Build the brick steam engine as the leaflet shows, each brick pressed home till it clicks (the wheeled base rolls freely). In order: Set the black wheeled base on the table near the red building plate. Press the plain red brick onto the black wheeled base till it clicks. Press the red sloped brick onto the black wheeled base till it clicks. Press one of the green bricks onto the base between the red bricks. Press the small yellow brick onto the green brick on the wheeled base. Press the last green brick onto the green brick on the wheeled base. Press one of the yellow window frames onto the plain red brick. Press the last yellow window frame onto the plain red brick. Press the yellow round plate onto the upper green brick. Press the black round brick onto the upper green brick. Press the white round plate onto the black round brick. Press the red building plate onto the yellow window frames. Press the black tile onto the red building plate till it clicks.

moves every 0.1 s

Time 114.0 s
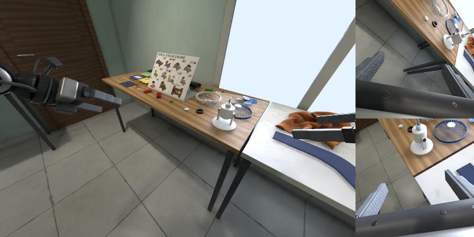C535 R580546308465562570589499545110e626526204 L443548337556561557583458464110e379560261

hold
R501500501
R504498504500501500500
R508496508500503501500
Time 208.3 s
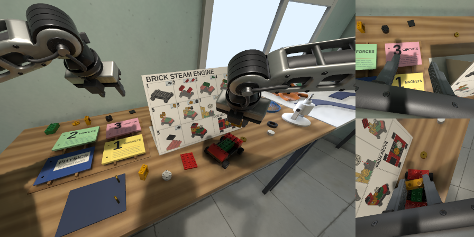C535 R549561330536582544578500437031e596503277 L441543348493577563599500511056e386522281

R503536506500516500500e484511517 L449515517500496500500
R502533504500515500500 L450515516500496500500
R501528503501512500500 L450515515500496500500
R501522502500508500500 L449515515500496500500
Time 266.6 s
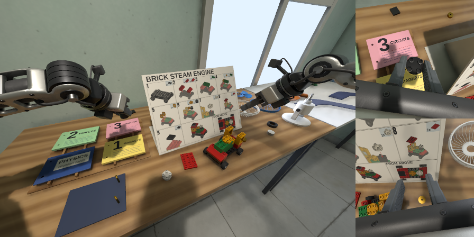C535 R567558354465577554584500555041e617516259 L453560343509575565599500486030e383527277

L551496473499514500500
L551497475500514500500e519490523
L552498477500514499500
L553499479500514499500
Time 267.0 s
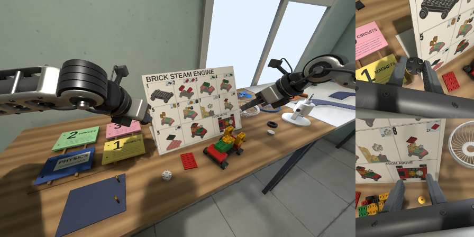C535 R567558354465577554584500555041e617516259 L475558332522575562594500466030e391523288

L554501481500514500500
L554501483500514500500e538492527
L555502486499514500500e540493525
L555504489500514500500e542497523
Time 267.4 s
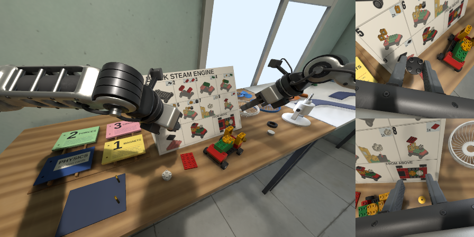C535 R567558354465577554584500555041e617516259 L498559325534576556585501447030e408520300

L556506491500514499500e543500520
L555506494500513499500
L554508497500513499500
L551511500500513500500
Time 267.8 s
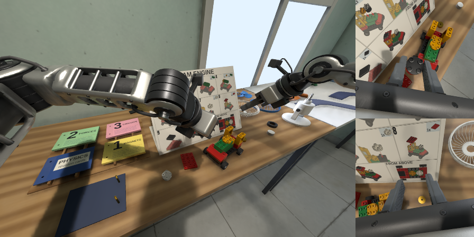C535 R567558354465577554584500555041e617516259 L522562321545576547573500431030e427521307

L543515503500512500500
L533516504500510499500
L520516504501507499500
L509515502501504500500
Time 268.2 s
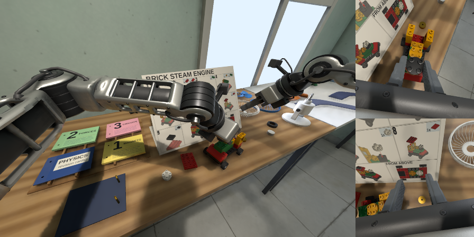C535 R567558354465577554584500555041e617516259 L537568322552576540561500421030e437526310

L502510501500502500500
hold
hold
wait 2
L500501501
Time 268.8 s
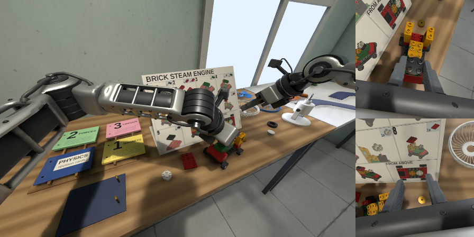C535 R567558354465577554584500555041e617516259 L538571323552576539560500420030e438528310

L500504501
L500506500e500500500
L500507500
L500507500
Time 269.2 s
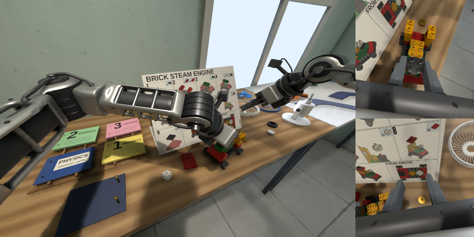C535 R567558354465577554584500555041e617516259 L538573323552576539560500420030e438528310

L500506500
L500506500
L500509500499500501500
L500514499498500502500
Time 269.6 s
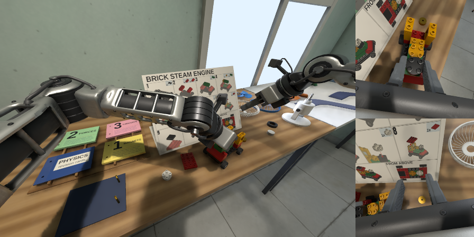C535 R567558354465577554584500555041e617516260 L538575323553575540560500420030e438530310

L500514499
hold
L499507499499500501500
L499502499500500500500
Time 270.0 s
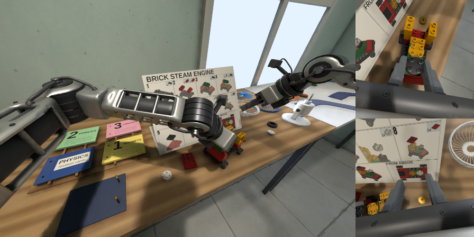C535 R567558354465577554584500555041e617516260 L538575323552575539560500420030e438530311

L500501499
hold
hold
hold
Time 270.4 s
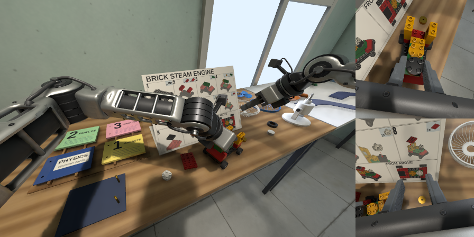C535 R567558354465577554584500555041e617516259 L538575323552575540560500420030e438530310

L500500499500500500510
hold
L501498500
L501491501
